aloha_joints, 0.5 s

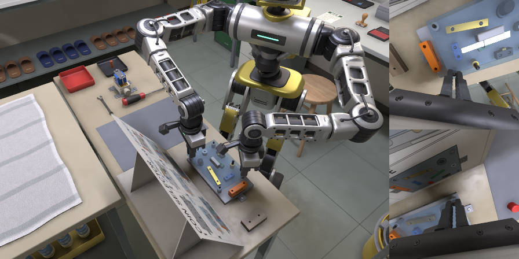R joints 97 24 -112 88 -83 72 99, 475 -97 46, -1 -1 -100, -61 -80 1, 8. L joints 76 27 -83 92 -103 91 4, 459 86 46, 0 0 -100, -87 -50 0, 8. Torso joints 366. Base. Camera 1008 202 803, -61 -33 -73, -47 88 0
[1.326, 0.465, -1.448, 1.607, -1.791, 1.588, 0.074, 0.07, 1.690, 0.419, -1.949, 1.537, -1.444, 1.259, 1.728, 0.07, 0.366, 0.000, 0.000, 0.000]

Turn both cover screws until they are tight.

[1.358, 0.469, -1.488, 1.609, -1.760, 1.563, -0.638, 0.00, 1.719, 0.409, -1.987, 1.535, -1.408, 1.232, 2.436, 0.00, 0.365, 0.000, 0.000, 0.000]
